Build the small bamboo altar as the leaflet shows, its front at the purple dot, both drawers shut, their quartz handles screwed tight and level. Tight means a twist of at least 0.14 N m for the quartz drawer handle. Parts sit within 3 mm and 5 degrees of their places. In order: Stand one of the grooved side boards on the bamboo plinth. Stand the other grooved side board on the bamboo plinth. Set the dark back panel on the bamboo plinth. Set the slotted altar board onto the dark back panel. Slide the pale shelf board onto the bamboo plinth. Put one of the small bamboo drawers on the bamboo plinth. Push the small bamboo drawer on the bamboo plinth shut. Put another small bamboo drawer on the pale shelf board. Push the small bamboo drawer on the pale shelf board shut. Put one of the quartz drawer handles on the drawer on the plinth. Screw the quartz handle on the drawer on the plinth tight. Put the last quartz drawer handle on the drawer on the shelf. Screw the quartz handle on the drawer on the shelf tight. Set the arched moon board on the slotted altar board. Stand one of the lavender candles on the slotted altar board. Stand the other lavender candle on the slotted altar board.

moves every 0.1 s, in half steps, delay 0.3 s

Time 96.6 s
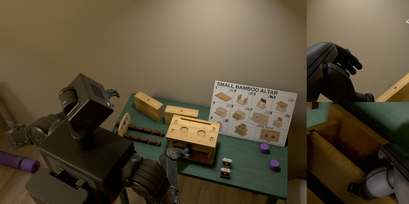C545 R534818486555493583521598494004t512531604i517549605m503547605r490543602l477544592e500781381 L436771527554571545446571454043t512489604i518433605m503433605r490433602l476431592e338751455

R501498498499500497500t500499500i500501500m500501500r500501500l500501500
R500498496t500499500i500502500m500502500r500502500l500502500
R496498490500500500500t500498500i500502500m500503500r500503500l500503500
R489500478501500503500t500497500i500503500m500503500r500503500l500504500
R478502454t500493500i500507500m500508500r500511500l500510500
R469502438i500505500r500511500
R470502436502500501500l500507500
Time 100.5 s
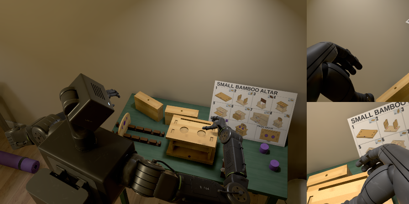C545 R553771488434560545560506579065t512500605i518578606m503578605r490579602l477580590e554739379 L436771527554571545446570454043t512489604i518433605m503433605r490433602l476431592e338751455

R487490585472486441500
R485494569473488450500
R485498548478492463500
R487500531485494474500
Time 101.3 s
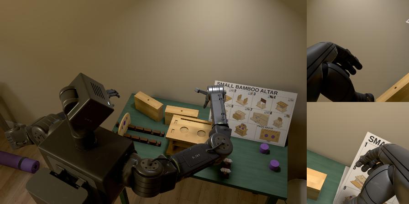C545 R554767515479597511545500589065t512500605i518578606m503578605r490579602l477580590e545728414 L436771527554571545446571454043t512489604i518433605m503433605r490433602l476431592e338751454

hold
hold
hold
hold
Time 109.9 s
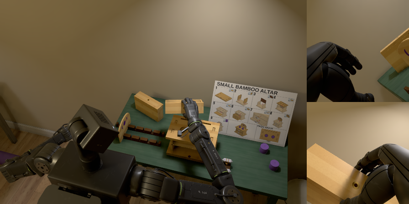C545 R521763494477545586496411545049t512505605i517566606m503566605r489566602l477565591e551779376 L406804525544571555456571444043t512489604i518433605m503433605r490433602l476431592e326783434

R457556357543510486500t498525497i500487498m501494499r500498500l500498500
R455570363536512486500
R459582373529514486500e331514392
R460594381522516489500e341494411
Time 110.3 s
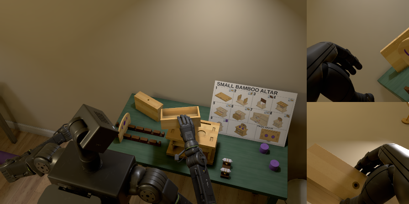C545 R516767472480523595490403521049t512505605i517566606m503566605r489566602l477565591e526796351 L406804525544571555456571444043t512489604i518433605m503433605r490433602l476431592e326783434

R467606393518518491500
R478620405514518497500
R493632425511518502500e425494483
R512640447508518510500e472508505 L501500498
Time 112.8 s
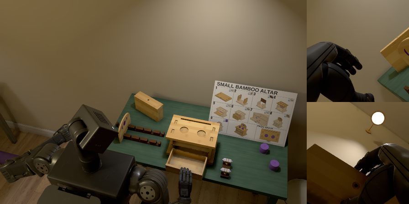C545 R519823449511500599498400500049t512505605i517566606m503566605r489566602l477565591e494807349 L406804525543571556457571444043t512489604i518433605m503433605r490433602l476431592e326784434

R499500509
R495498507
R499498504500498500500
R505498503500494500500
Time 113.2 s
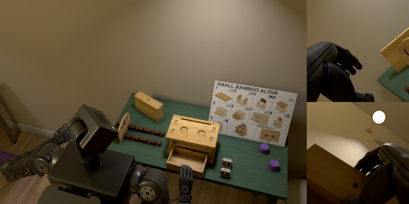C545 R520824452511500599498400501049t512505605i517566606m503566605r489566602l477565591e495809351 L406804525543571556457571444043t512489604i518433605m503433605r490433602l476431592e326783434

R509498504t500526497i500488498r501498500
R509498504500494500500
R508500503
hold
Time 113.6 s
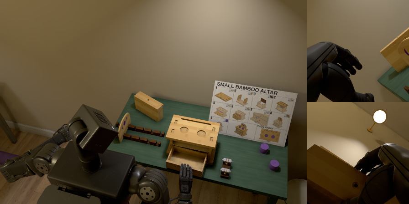C545 R520824453509501600498400501049t512505605i517566606m503566605r489566602l477565591e496809352 L406804525543571556457571444043t512489604i518433605m503433605r490433602l476431592e326783434

hold
hold
hold
hold
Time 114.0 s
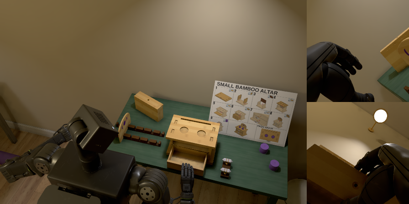C545 R521824454507501600498400501049t512505605i518566606m503566605r490566602l477565591e497809352 L406804525543571556457571444043t512489604i518433605m503433605r490433602l476431592e326783434

hold
R500498500
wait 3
R503498509503498499500
R509498523
R514496536
R517498546
R518498548500498500500
R518498548
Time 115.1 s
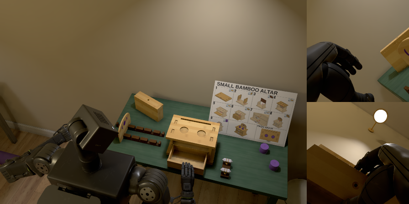C545 R522824457506500600498400500049t512505605i518566606m503566605r490566602l477565591e499810356 L406804525543571556457571444043t512489604i518433605m503433605r490433602l476431592e326783434

R516500545
R513502538
R510502528
R506502519501500498500
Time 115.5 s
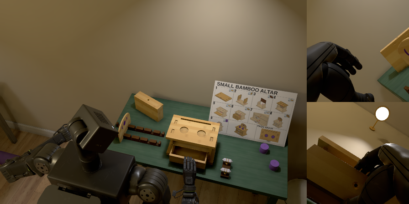C545 R525824466505500600498400500049t512505605i518566606m503566605r490566602l477565591e502812364 L406804525543571556456570444043t512489604i518433605m503433605r490433602l476431592e326783434

hold
hold
R500498500
hold
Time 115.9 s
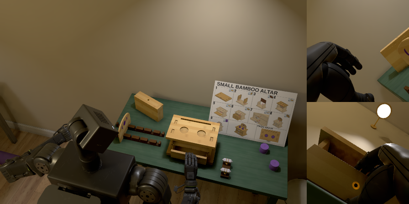C545 R527824471505500600498400500049t512505605i518566606m503566605r490566602l477565591e503813368 L406804525543571556457570444043t512489604i518433605m503433605r490433602l476431592e326783434

Rt501526497m500494498r500499500
Rt501519498i500491498m500495498
Rt500507500i500497500m500498500l500499500
Rt499500500i500501500m500501500r500501500l500501500
R499500497499500497500t499499500i500502500m500502500r500502500l500502500
Rt500499500i500502500m500503500r500503500l500503500
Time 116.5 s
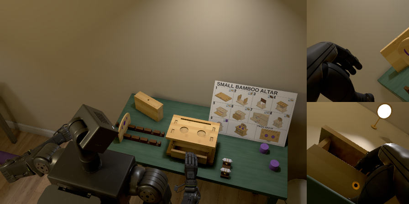C545 R527824471505500600497400500049t512504604i518566605m503566605r490566602l477565591e503813368 L406804525543571556457571444043t512489604i518433605m503433605r490433602l476431592e326783434

R499500497499500497500t500499500i500503500m500503500r500503500l500503500
R499498494t500495500i500507500m500507500r500507500l500507500
R496498485502500501500t500494500i500510500m500510500r500510500l500512498
R492498476501500503500t501504500i500497500m500496500r500496500l500499500
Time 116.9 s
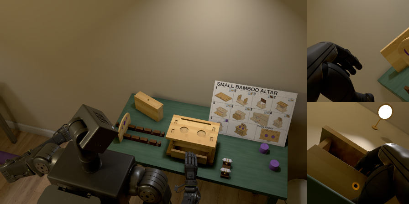C545 R527824471505500600496400501055t512501604i518569606m503570605r490570602l477569591e504813368 L406804525543571556457571444043t512489604i518433605m503433605r490433602l476431592e326783434

R491498470499500504500t501512500i500490500m500488500r500488500l500486501
R491498470498502503500m500488500r500489500l500485501
R493498478495504504500t500511500i500490500m500489500r500489500l500488500
R493500488493506503500t500511500i500488500m500488500r500488500l500496500
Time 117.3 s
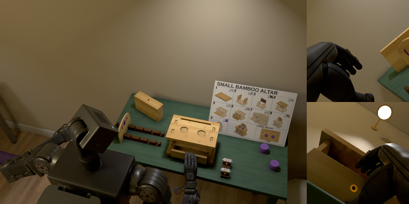C545 R526824468505501600497400501053t513503605i518569606m503569605r490569602l477569592e503812365 L406804525543571556457571444043t512489604i518433605m503433605r490433602l476431592e326783434

R495500497491508503500t500511500i500491500m500495500r500495500l500495500
R497498498489508502500t500511500i500493500m500495500r500495500l500496500
R497498498489508502500t500501500i500497500
R497498498491508503500t500507498i500493498m500495499
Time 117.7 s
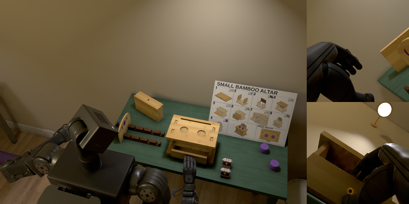C545 R525824466509506599500400506025t513518605i518555606m503556605r490556602l477557592e500811361 L406804525543571556457571444043t512489604i518433605m503433605r490433602l476431592e326784434

R497498498491508503500t500504500i500499500m500498500
R497498498491508503500t500506499i500498499m500499499
R497498498492506502500t501512497i500495498m500497499
R498498499492506502500t499500500i500501500m500501500
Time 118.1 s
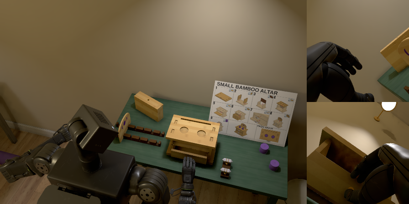C545 R524825465514513598502401513014t513524604i518551605m503552605r490554603l477555592e497811358 L406804525543571556457571444043t512489604i518433605m503433605r490433602l476431592e326784434

Rt500504499i500499500m500499500
Rt499495502i500505501m500502501
Ri500503501
hold
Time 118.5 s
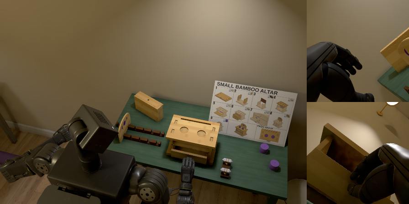C545 R524824465517517597503401517009t513529603i518550605m503551605r490554603l477555592e495811356 L406804525543571556457571444043t512489604i518433605m503433605r490433602l476431592e326784434

hold
R502500508
R505500518
R508500527
R510498531
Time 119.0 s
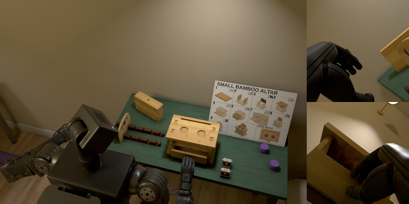C545 R524824466517517597503402517014t512526604i518553606m503552605r490554603l477555592e495811356 L406804525543571556457571444043t512489604i518433605m503433605r490433602l476431592e326783434

R514498533
R512498535
R510500528
R507500522
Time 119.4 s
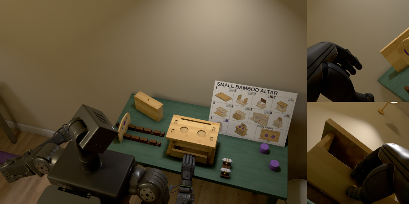C545 R525825471517517597503401517014t512526604i518553606m503552605r490554603l477555592e496812361 L406804525543571556457571444043t512489604i518433605m503433605r490433602l476431592e326783434

R506500516m500502501
R505498511
R503498507m501502501
hold
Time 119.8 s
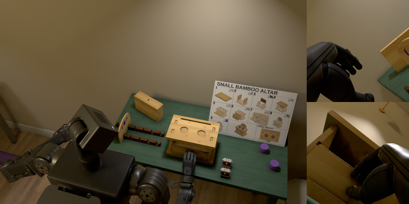C545 R527825476517517597503401517014t512526604i518553606m503552605r490553603l477555592e498813365 L406804525543571556457571444043t512489604i518433605m503433605r490433602l476431592e326783434

hold
hold
R496496485
R491492470
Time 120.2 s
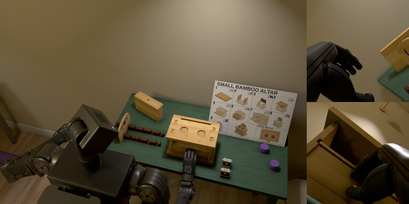C545 R528824477517517597503401517014t512526604i518553606m504552605r490553603l477555592e498813366 L406804525543571556457571444043t512489604i518433605m503433605r490433602l476431592e326783434

R488480451499494502500m499500500
R486464435498488506500t500498500i500502500m499502500r500502500l500502500
R493438432495474514500t500493500i500507500m499506500r500507500l500507500
R500414440494460520500t500498500i500502500m500501500r500502500l500502500
R505394460490448529500t500494500i500506500m500505500r500505500l500506500
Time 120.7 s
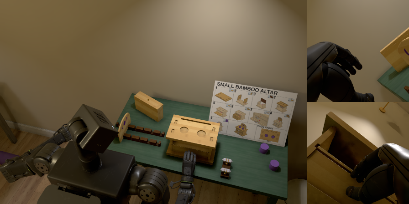C545 R526822471515518597504402518015t512526604i518553606m504554606r490554603l477555592e498811358 L406804526544571556457571444043t512489604i518433605m503433605r490433602l476431592e326783434

R505384482485444536500t500491500i500509500m500509500r500509500l500509500
R503380517479444539500t500485500i500515500m500515500r500512500l500515500
R501382549476448539500t500482500i500517500m500517500r500514500l500513499
R500396582471458539500t500486500i500513500m500513500r500514499l500509498
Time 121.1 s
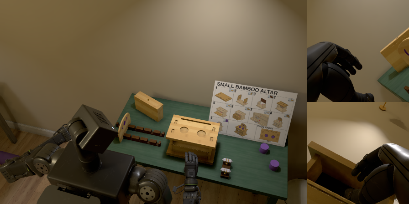C545 R525805462484525595514405527029t512519605i518561606m503560606r490561603l477563592e517798345 L406804525544571556457571444043t512489604i518433605m503433605r490433602l476431592e326784434

R499410604468468536500m500508499l500506498
R497426621464476531500
R498438631462484527500
R497454636461492522500
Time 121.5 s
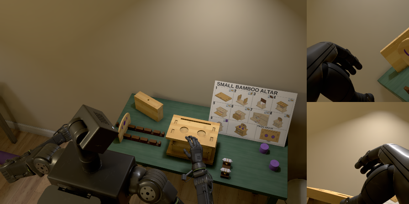C545 R524788471454531583524414545063t512502605i518577606m503577606r490576602l478575592e542784355 L406804525543571556457571444043t512489604i518433605m503433605r490433602l476431592e326784434

R495466639460500516500
R491478641456506511500
R487488644452512506500
R482500640448518501500
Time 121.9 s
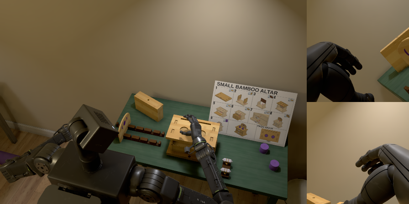C545 R522779495440540569531432567066t512500605i518578606m503579605r490579602l477580590e555774380 L406804525543571556456570444043t512489604i518433605m503433605r490433602l476431592e326784434

R477510637445522496500
R469522627440528488500
R464532616439532483500
R462542598440538478500
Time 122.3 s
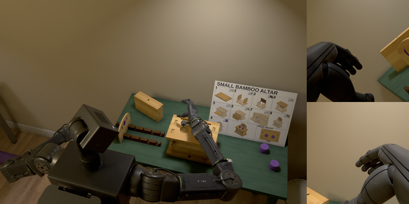C545 R520778519442556559540456581066t512500605i518578606m503579605r490579602l477580590e556763406 L406804525543571556456570444043t512489604i518433605m503433605r490433602l476431592e326784434

R459548581443540478500e408476636
R460550562446542476500
R462550549452542475500
R465546534458540476500
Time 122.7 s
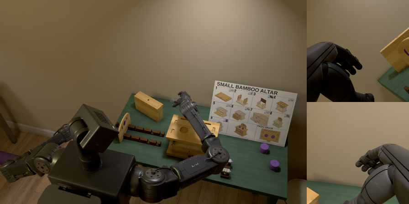C545 R515787540460582541556486582066t512500605i518578606m503579605r490579602l477580590e544759431 L406804525543571556457570444043t512489604i518433605m503433605r490433602l476431592e326784434

R468542522464536478500
R475532512474526482500
R481522506482518488500
hold
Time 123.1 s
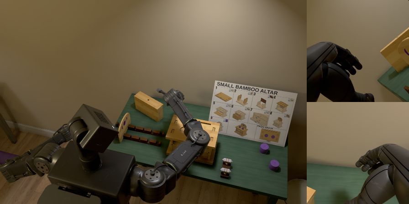C545 R510797547479595525574499567066t512500605i518579606m503579605r490579602l477580590e526756447 L406804526543571556457570444043t512489604i518433605m503433605r490433602l476431592e326784434

R494502501
hold
hold
hold
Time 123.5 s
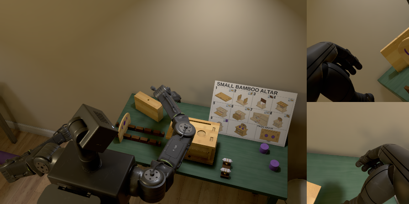C545 R508800548486597518579500561066t512500605i518578606m503579605r490579602l477580590e518755452 L406804525543571556457571444043t512489604i518433605m503433605r490433602l476431592e326784434

B501499504
B503498517
B505496535
B507494549
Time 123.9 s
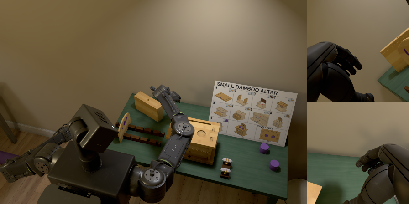C545 R508800548486597518579500562066t512500605i518579606m503579605r490579602l477580590e518755453 L406804525543571556457571444043t512489604i518433605m503433605r490433602l476431592e326784433

B509493555
B509494551
R503498497500502500500 B506496540
B503498522
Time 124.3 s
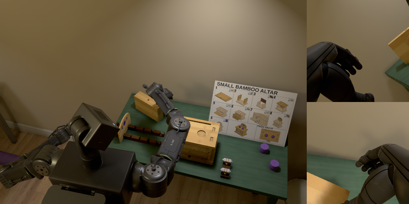C545 R488800559484597516570500572066t512500605i518579606m503579605r490579602l477580590e511755466 L390804523536571561465571439043t512489604i518433605m503433605r490433602l476431592e323784421

hold
hold
hold
hold
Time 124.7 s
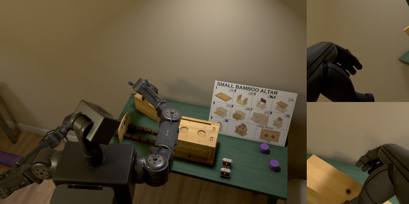C545 R475800565483597515565500576066t512500605i518579606m503579605r490579602l477580590e506755473 L381804521531571564470571436043t512489604i518433605m503433605r490433602l476431592e322783414

hold
hold
hold
R503506497
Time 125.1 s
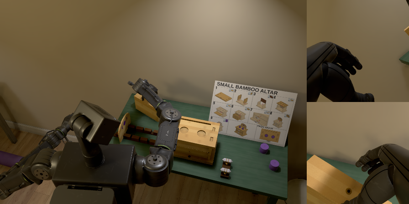C545 R476800565483597515565500576066t512500605i518578606m503579605r490579602l477580590e506755473 L381804521531571563469571436043t512489604i518433605m503433605r490433602l476431592e322784414

R504514496
R503526494
R503532494
R502534496
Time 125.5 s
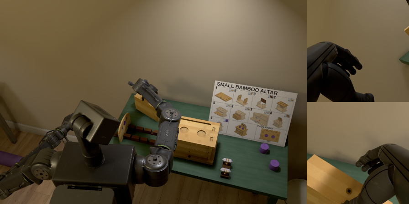C545 R476801564483597515565500576066t512500605i518578606m503579605r490579602l477580590e505755473 L381804521531571563469571436043t512489604i518433605m503433605r490433602l476431592e322784414

R503530497t500502500i500499500m500497500r500496500l500498501
R503520497t500504500i500497500m500495500r500494500l500496502
Rm500495500r500494500l500496502
R500504497t500504500i500497500m500495500r500494500l500496501
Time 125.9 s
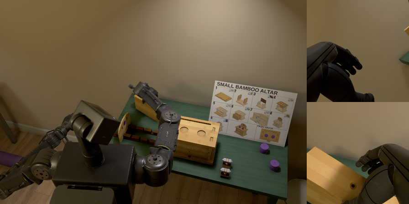C545 R476807564483597515565500576066t512500605i518578606m503578605r490579602l477580590e505758472 L381804521531571563469571436043t512489604i518433605m503433605r490433602l476431592e322784414

R500502497t500504500i500497500m500495500r500495500l500495501
Rt500504500m500495500r500495500l500496500
Rt500504500i500497500m500495500r500495500l499499499
Rt500499500i500497500m500498500r500500501l499503499
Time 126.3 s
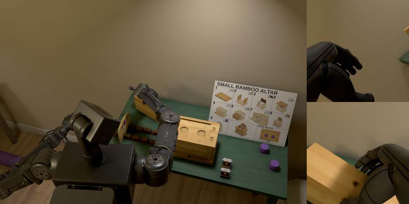C545 R476809564483597515565500576056t512505605i518575606m503572605r490571602l478572593e504759472 L381804521531571563469571436043t512489604i518433605m503433605r490433602l476431592e322784414

Ri500497500m500501500l499506498
Ri500497500
Ri500497500
Ri500497500
Rt500504500i500499500m500499500
Rt501513499i500495499m500496499r500499499
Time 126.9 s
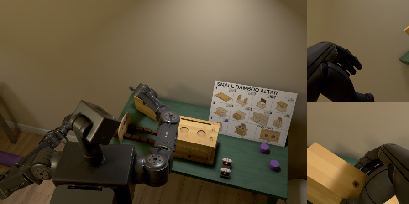C545 R476809564483597515565500576053t512504605i518570606m503571605r490570603l478572593e504759472 L381804521531571563469571436043t512489604i518433605m503433605r490433602l476431592e322784414

Rt501522498i500490499m500494499r500498499l499502499
Rt501522497i500488498m500494499r500497499
Rt501523497i499486498m500491499
Rr500496500
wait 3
R504498496
hold
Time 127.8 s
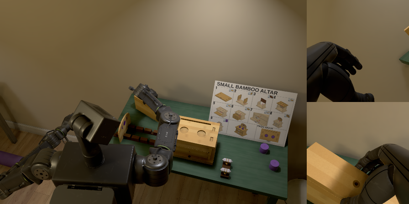C545 R476809564483597515565500576049t512507605i517569605m503569605r490569602l477572593e504759472 L381804521531571563469571436043t512489604i518433605m503433605r490433602l476431592e322784414

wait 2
R502486496
R500474494
R496460479
R491450462
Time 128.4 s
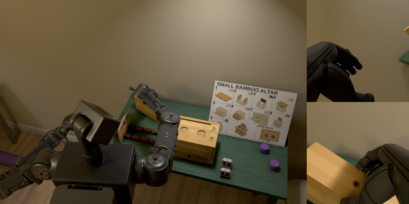C545 R476809564483597515565500576049t513507605i517569605m503569605r490569602l477572593e505759472 L381804521531571563469571436043t512489604i518433605m503433605r490433602l476431592e322784414

R487442449e544478494
R486438444501498499500e545470493
R491442450506488500500e554472487
R498448458514474500500
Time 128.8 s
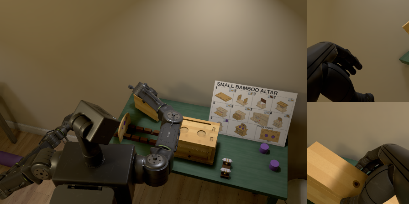C545 R475801559483597515565499576049t513507605i517569605m503569605r490569602l477572593e511757471 L381804521531571563469571436043t512489604i518433605m503433605r490433602l476431592e322784414

R511456468524458499500t500524496i501487498
R521458472533446499500
R526460472538440500500
R528458471542440501500
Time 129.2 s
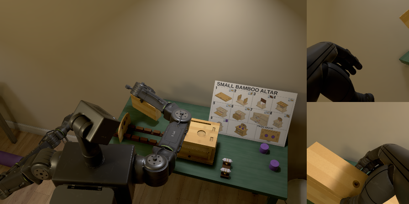C545 R474792552481596521554492584049t513507605i517569605m503569605r490569602l477573592e522754467 L381804521531571563469571436043t512489604i518433605m503433605r490433602l476431592e322784414

R528456465545440501500
R528456460548442501500e584500423
R531454451551444501500
R534452443554446501500
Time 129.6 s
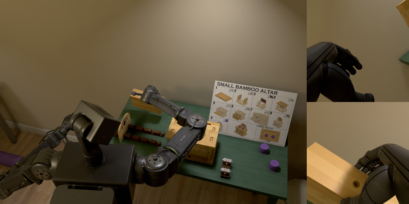C545 R478785548472589535522470593049t512507605i518568605m503569605r490569602l477573592e539755456 L381804521531571563469571436043t512489604i518433605m503433605r490433602l476431592e322784414

R534450432558450503500
R536448422559454504500
R536450410561458506500
R535450400564462506500
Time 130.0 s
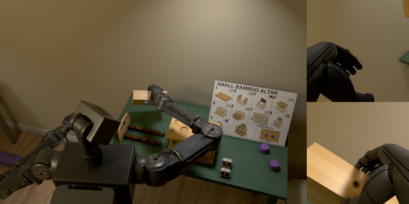C545 R482777541459577549496445583049t512507604i518568605m503568605r490569602l477573592e552756441 L381804521531571563469571436043t512489604i518433605m503433605r490433602l476431592e322784414

R535456392562472507500
R537460385561482509500
R539466375558494511500
R539468364559502513500
